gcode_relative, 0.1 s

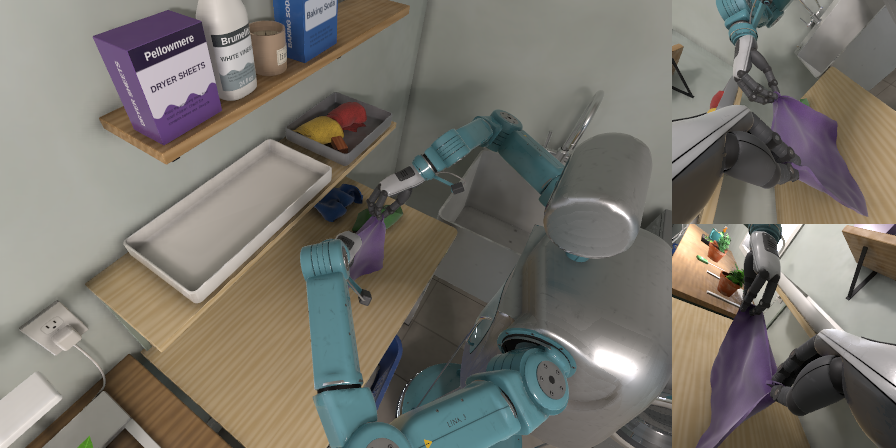R 468 2 1125, 14 25 -96, 62 73 28, 1, tips 15 43 122, 21 56 124, 5 61 126. L 467 189 1125, 20 -8 -98, -16 98 -11, 0, tips 12 -37 125, 23 -47 125, 4 -55 128. Base. Camera 229 590 1787, 36 -56 -75, -82 -57 3

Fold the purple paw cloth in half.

T1 G91 G1 X-10.3 Y0.9 Z-3.1 A-0.9 B0.0 C0.2 S0.0
T2 G91 G1 X-10.2 Y0.5 Z-2.9 A0.0 B0.7 C-0.5 S0.0
